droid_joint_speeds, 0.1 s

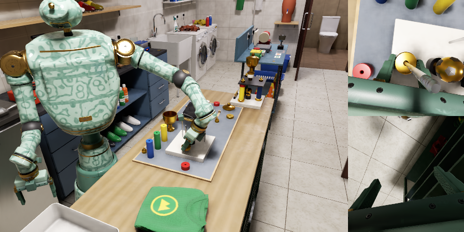R joints 6 2 -3 99 47 -126 49, 374 -235 806, 0 0 -100, 0 100 0, 110. L joints 46 56 -48 70 129 -123 91, 402 424 923, -33 -29 -90, -67 74 1, 42. Torso joints 417. Base. Camera 1295 78 1581, -84 27 -46, 32 95 -3

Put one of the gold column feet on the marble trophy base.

[0.00, 0.00, 0.00, 0.00, 0.00, 0.00, 0.00, 0.00, -0.06, -0.06, 0.02, -0.08, -0.11, 0.09, -0.11, 0.72, 0.000, 0.000, 0.000, 0.00]
